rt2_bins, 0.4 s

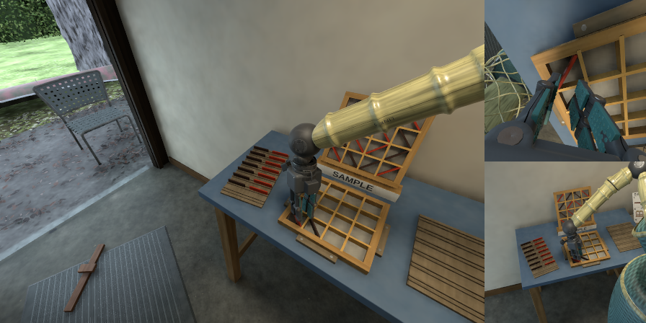R 593 -149 71, -19 -8 -98, 41 -91 0, 26. Base. Camera 173 -45 607, 76 13 -64, 14 -99 -4

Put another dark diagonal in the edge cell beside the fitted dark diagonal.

0 169 192 129 129 128 186 196 128 128 128
